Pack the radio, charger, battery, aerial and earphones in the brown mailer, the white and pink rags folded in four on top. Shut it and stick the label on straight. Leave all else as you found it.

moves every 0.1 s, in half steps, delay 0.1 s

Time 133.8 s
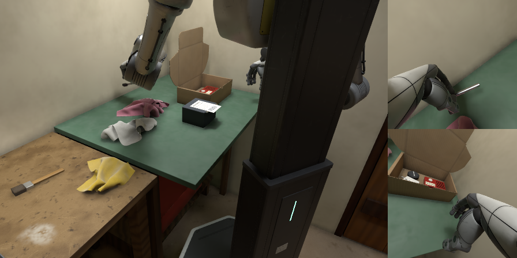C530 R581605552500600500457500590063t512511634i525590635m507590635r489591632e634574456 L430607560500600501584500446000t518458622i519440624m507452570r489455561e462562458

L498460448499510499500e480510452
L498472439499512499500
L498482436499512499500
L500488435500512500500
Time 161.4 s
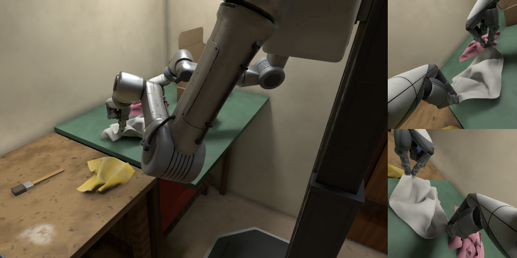C530 R463612504490599506401490508000t517542635i518556636m507548568r489546561e580573499 L440611457490599505557510419000t517458635i518443636m507451568r489453560e495569354

R508464500503500506500t504532486 L503464494503500506500t504467485
R506474500501500504500t504532486 L501472496501500504500t504467485
R504482499t504532486 L500480497501500504500t504467485
R503490500t504532486 Lt504467485
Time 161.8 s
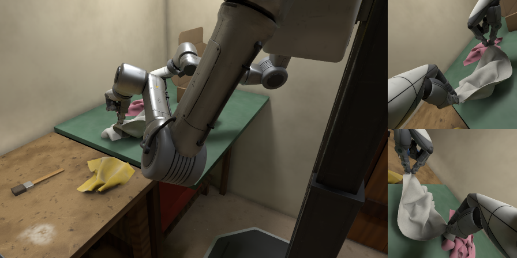C530 R464604504485599508401485508000t517542635i518556636m507548568r489546561e582573500 L440603456485599508557515419000t517458635i518443636m507451568r489453560e495568352

R503496500t504532486 Lt504467485
Rt504532486 Lt504467485
Rt504532486 Lt504467485
Rt504532486 Lt504467485
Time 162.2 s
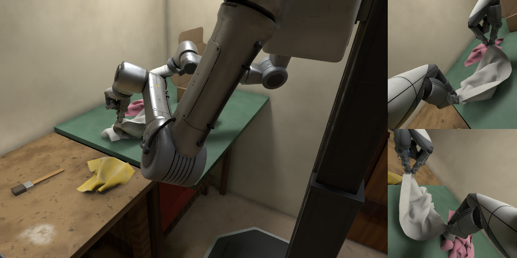C530 R464603504485599508401485508000t517542635i518556636m507548568r489546561e582573500 L439603456485599508557515419000t517458635i518443636m507451568r489453560e495568352

Rt504532486 Lt504467485
Rt504532486 Lt504467485
Rt504532486 Lt504467485
Rt504532486 Lt504467485
Rt504532486 Lt504467485
Rt504532486 Lt504467485
Rt504532486 Lt504467485
Rt504532486 Lt504467485
Rt504532486 Lt504467485
Rt504532486 Lt504467485
Rt504532486 Lt504467485
Rt504532486 Lt504467485
Rt504532486 Lt504467485
Rt504532486 Lt504467485
Rt504532486 Lt504467485
Rt504532486 Lt504467485
Rt504532486 Lt504467485
Rt504532486 Lt504467485
Rt504532486 Lt504467485
Rt504532486 Lt504467485
Rt504532486 Lt504467485
Rt504532486 Lt504467485
Rt504532486 Lt504467485
Rt504532486 Lt504467485
Rt504532486 Lt504467485
Rt504532486 Lt504467485
Rt504532486 Lt504467485
Rt504532486 Lt504467485
Rt504532486 Lt504467485
Rt504532486 Lt504467485
Rt504532486 Lt504467485
Rt504532486 Lt504467485
Rt504532486 Lt504467485
Rt504532486 Lt504467485
Rt504532486 Lt504467485
Rt504532486 Lt504467485
Rt504532486 Lt504467485
Rt504532486 Lt504467485
Rt504532486 Lt504467485
Rt504532486 Lt504467485
Rt504532486 Lt504467485
Rt504532486 Lt504467485
Rt504532486 Lt504467485
Rt504532486 Lt504467485
Rt504532486 Lt504467485
Rt504532486 Lt504467485
Rt504532486 Lt504467485
Rt504532486 Lt504467485
Rt504532486 Lt504467485
Rt504532486 Lt504467485
R501498499501500501500t504532486 Lt504467485
R504490499501500504500t504532486 L503490497501498501500t504467485
R507480499503502506500t504532486 L504480496504498504500t504467485
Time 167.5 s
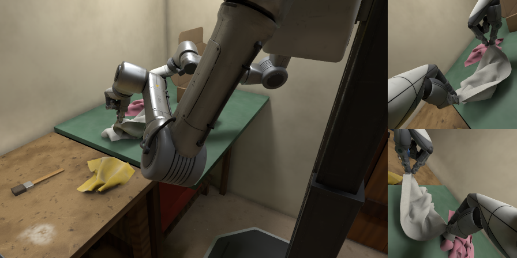C530 R464603504485598509402484508000t517542635i518557636m507548568r489546561e583573500 L439602456485598508557516419000t517458635i518443636m507451568r489453560e495569352

R510468499503504508500t504532486 L507468493506498508500t504467485
R513458496504504513500t504532486 L508458489509496511500t504467485
R516448496506504517500t504532486 L508448486510496513500t504467485
R517442497507504518500t504532486 L508442486511494514500t504467485
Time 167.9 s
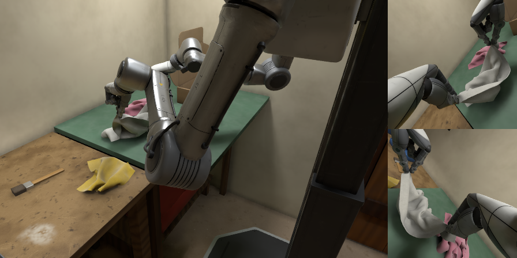C530 R465597504479597511403478509000t517542635i518557636m507548568r489546561e586574498 L440596455479597512558522421000t517458635i518443636m507451568r489453560e498569349

R517438497507506518500t504532486 L508440486513494515500t504467485e518504484
R517440497507506518500t504532486 L507438487513494515500t504467485
R516440496507506518500t504532486 L508440486513494515500t504467485
R517440494507506518500t504532486 L508440486513494515500t504467485
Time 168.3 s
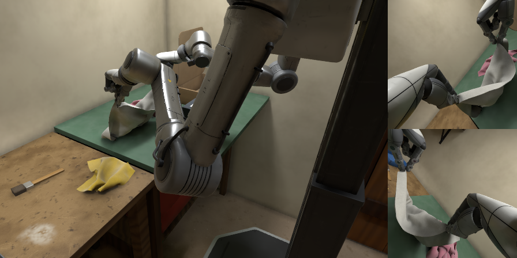C530 R469582504465592518408462512000t517542635i518556636m507548568r489546561e592576493 L441581452467592521558537427000t517458635i518443636m507451568r489453560e504571345

R518438496507506518500t504532486 L508440486511494517500t504467485
R518438496507506518500t504532486 L508440486511494517500t504467485
R517438497509506520500t504532486 L508440486513494515500t504467485
R517440497507506521500t504532486 L508440486513494515500t504467485
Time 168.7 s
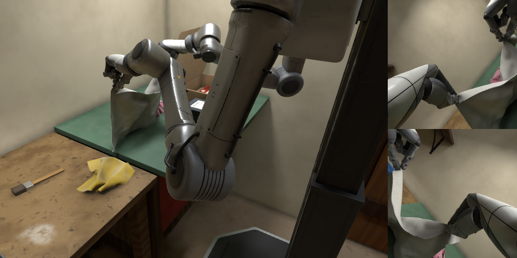C530 R472568503453585525415449513000t517542635i518556636m507548568r489546561e595577488 L442568449455585527555551434000t517458635i518443636m507451568r489453560e509572344

R516440496506504520500t504532486e510500490 L508440486511494517500t504467485
R516440496507506518500t504532486e510496515 L508440486511494517500t504467485
R517440497507506518500t504532486e510498513 L508440489514494517500t504467485
R517440497507506518500t504532486e506502491 L508442489514494517500t504467485
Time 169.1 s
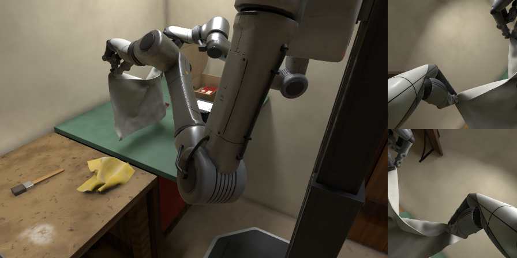C530 R475554503443576531424437514000t517541635i518556636m507548568r489546561e598577488 L443554446444576533551563442000t517458635i518443636m507451568r489453560e514574345

R516446496507504518500t504532486e504504482 L510446487511496514500t504467485
R514452494506504517500t504532486e501504482 L507450487510496513500t504467485
R510462496504504513500t504532486e499502493 L504462490509496511500t504467485
R507472499503502508500t504532486e500498506 L503474494506498508500t504467485
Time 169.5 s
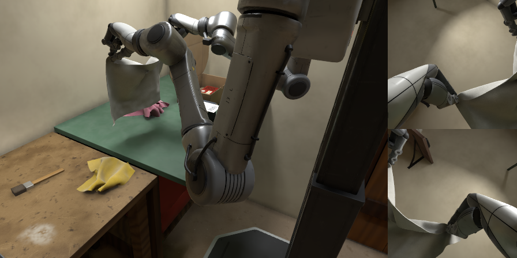C530 R478543502435566536433427513000t517541635i518556636m507548568r489546561e598577485 L444542444435567537546573449000t517458635i518443636m507451568r489453560e517575346

R506486500503502506500t504532486e500498508 L503486497t504467485
Rt504532486e500500503 Lt504467485
R501498499t504532486 Lt504467485
Rt504532486 Lt504467485
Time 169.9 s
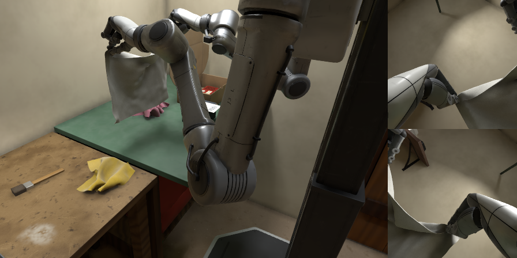C530 R478540502433564538436425513000t517541635i518556636m507548568r489546561e598577486 L444540444434565538545575451000t517458635i518443636m507451568r489453560e517575346

Rt504532486 Lt504467485
Rt504532486 L503498500t504467485
Rt504532486 Lt504467485
Rt504532486 Lt504467485
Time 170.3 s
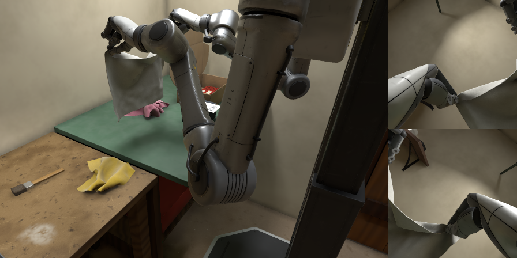C530 R478540502433564538436425513000t517541635i518556636m507548568r489546561e598577486 L444540444434565538545575451000t517458635i518443636m507451568r489453560e517575346

Rt504532486 Lt504467485
Rt504532486 Lt504467485
Rt504532486 Lt504467485
Rt504532486 Lt504467485
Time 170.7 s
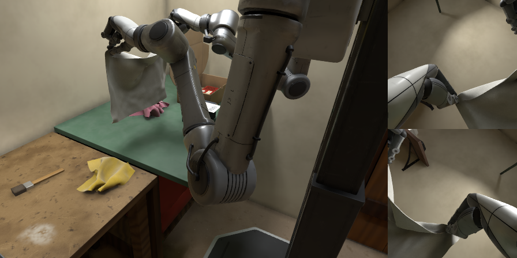C530 R478540502433564538436425513000t517541635i518556636m507548568r489546561e598577486 L444540444434565538545575451000t517458635i518443636m507451568r489453560e517575346

Rt504532486 Lt504467485
Rt504532486 Lt504467485
Rt504532486 Lt504467485
Rt504532486 Lt504467485
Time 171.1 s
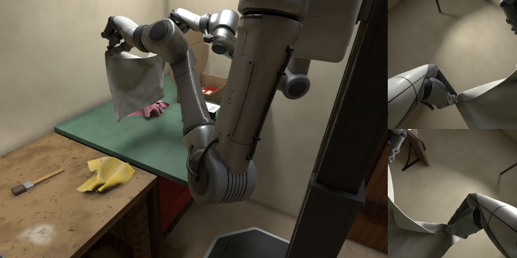C530 R478540502433564538436425513000t517541635i518556636m507548568r489546561e598577486 L444540444434565538545575451000t517458635i518443636m507451568r489453560e517575346

Rt504532486 Lt504467485
Rt504532486 Lt504467485
Rt504532486 Lt504467485
Rt504532486 Lt504467485
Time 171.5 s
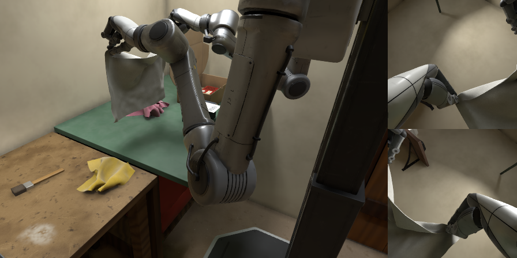C530 R478540502433564538436425513000t517541635i518556636m507548568r489546561e598577486 L444540444434565538545575451000t517458635i518443636m507451568r489453560e517575346

Rt504532486 Lt504467485
Rt504532486 Lt504467485
Rt504532486 Lt504467485
Rt504532486 Lt504467485
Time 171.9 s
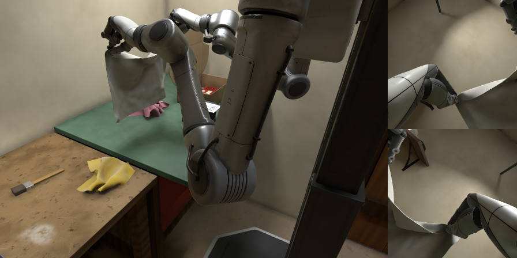C530 R478540502433564538436425513000t517541635i518556636m507548568r489546561e598577486 L444540444434565538545575451000t517458635i518443636m507451568r489453560e517575346

Rt504532486 Lt504467485
Rt504532486 Lt504467485
Rt504532486 Lt504467485
Rt504532486 Lt504467485
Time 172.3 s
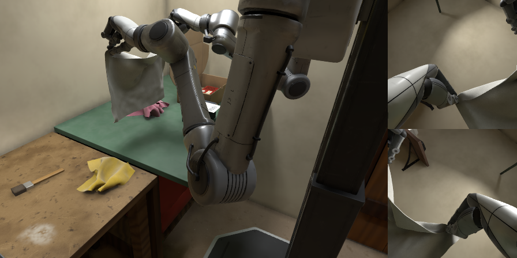C530 R478540502433564538436425513000t517541635i518556636m507548568r489546561e598577486 L444540444434565538545575451000t517458635i518443636m507451568r489453560e517575346

Rt504532486 Lt504467485
Rt504532486 Lt504467485
Rt504532486 Lt504467485
Rt504532486 Lt504467485
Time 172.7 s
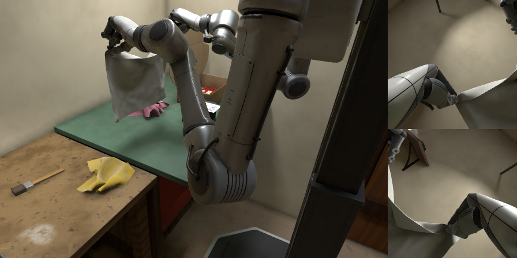C530 R478540502433564538436425513000t517541635i518556636m507548568r489546561e598577486 L444540444434565538545575451000t517458635i518443636m507451568r489453560e517575346

Rt504532486 Lt504467485
Rt504532486 Lt504467485
Rt504532486 Lt504467485
Rt504532486 Lt504467485
Rt504532486 Lt504467485
Rt504532486 Lt504467485
Rt504532486 Lt504467485
Rt504532486 Lt504467485
Rt504532486 Lt504467485
Rt504532486 Lt504467485
Rt504532486 Lt504467485
Rt504532486 Lt504467485
Rt504532486 Lt504467485
Rt504532486 Lt504467485
Rt504532486 Lt504467485
Rt504532486 Lt504467485
Rt504532486 Lt504467485
Rt504532486 Lt504467485
Rt504532486 Lt504467485
Rt504532486 Lt504467485
Rt504532486 Lt504467485
Rt504532486 Lt504467485
Rt504532486 Lt504467485
Rt504532486 Lt504467485
Rt504532486 Lt504467485
Rt504532486 Lt504467485
Rt504532486 Lt504467485
Rt504532486 Lt504467485
Rt504532486 Lt504467485
Rt504532486 Lt504467485
Rt504532486 Lt504467485
R501502501497498497500t504532486 L500502500499500499500t504467485
R497506503496498493500t504532486 L497506500497500494500t504467485
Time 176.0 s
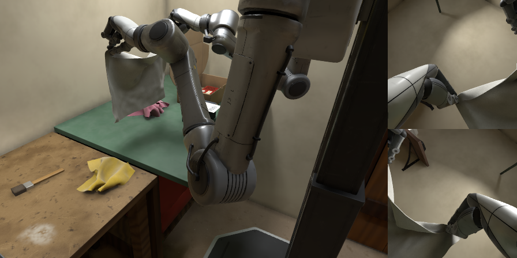C530 R478540502433564538435425513000t517541635i518556636m507548568r489546561e598577486 L444540444434565538545575450000t517458635i518443636m507451568r489453560e517575346

R494512506496500490500t504532486 L493512501496500490500t504467485
R493516507494500486500t504532486 L490516501493500487500t504467485
R492520509493498484500t504532486 L489520503490502485500t504467485
R492522509491498483500t504532486 L489522503489502483500t504467485
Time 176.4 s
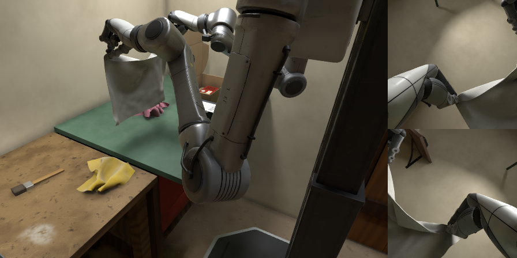C530 R477543503438570535430430515000t517541635i518556636m507548568r489546561e596576489 L443543444438570535549570448000t517458635i518443636m507451568r489453560e514574347

R490522510491498480500t504532486 L486522503489500483500t504467485e455486503
R490522510490498479500t504532486 L486522503489502483500t504467485e456486505
R490522510489500480500t504532486 L486522503489502480500t504467485e460488509
R490522510490500482500t504532486 L486522503490502482500t504467485e462488510
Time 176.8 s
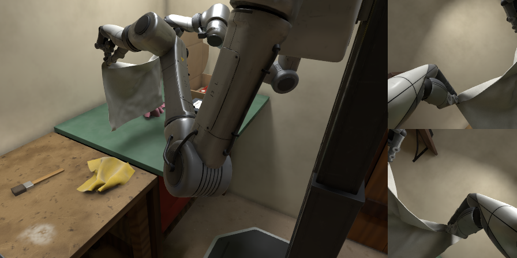C530 R474550506449582528420444519000t517542635i518556636m507548568r489546561e588574496 L439550445450582529558556441000t517458635i518443636m507451568r489453560e503571348

R490522510490498482500t504532486 L486522503489502483500t504467485e463488509
R490524510491498480500t504532486 L486522503489500483500t504467485e463486512
R489522511491498480500t504532486 L486522503489500480500t504467485e465486513
R487522510490498482500t504532486 L486524503489502480500t504467485
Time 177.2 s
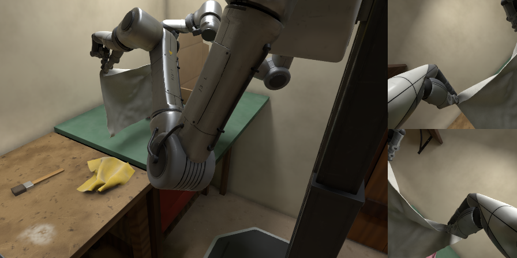C530 R472556508462590521412457522000t517542635i518556636m507548568r489546561e582572501 L436556445462590522564543436000t517458635i518443636m507451568r489453560e496568350

R487524510490500482500t504532486 L486524503489502483500t504467485
R490522510490500482500t504532486 L486522503489500483500t504467485
R492520509491498483500t504532486 L486520503490500485500t504467485
R492516509493498484500t504532486 L489518503491502486500t504467485
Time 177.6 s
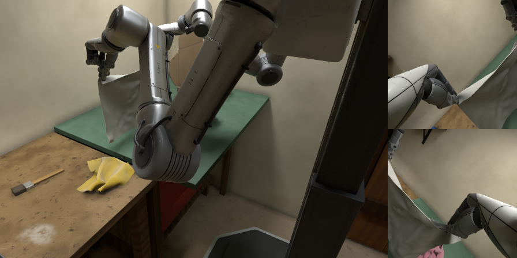C530 R469562510474596514407472524000t517542635i518556636m507548568r489546561e576570505 L433562446475596514569528433000t517458635i518443636m507451568r489453560e490566353

R494512506494500489500t504532486 L493512501494502489500t504467485
R497508503496500493500t504532486 L497506500496500493500t504467485
Rt504532486 L500502500t504467485
Rt504532486 Lt504467485
